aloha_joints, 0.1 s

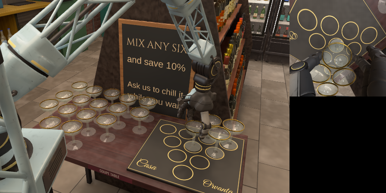R joints 54 49 6 95 -5 37 -66, 529 -532 109, 2 3 -100, 94 33 3, 79, tips 0 -55 176, 30 95 176, 0 48 178, -30 95 176. Torso joints 529. Base. Camera -348 -346 721, 88 3 -48, 4 -100 2
[0.937, 0.855, 0.107, 1.657, -0.080, 0.642, -1.143, 0.52, 0.000, -0.055, 0.176, 0.030, 0.095, 0.176, 0.000, 0.048, 0.178, -0.030, 0.095, 0.176, 0.529, 0.000, 0.000, 0.000]

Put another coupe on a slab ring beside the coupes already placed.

[0.936, 0.859, 0.106, 1.658, -0.081, 0.636, -1.142, 0.42, 0.000, -0.045, 0.175, 0.030, 0.095, 0.176, 0.000, 0.031, 0.175, -0.030, 0.095, 0.176, 0.529, 0.000, 0.000, 0.000]
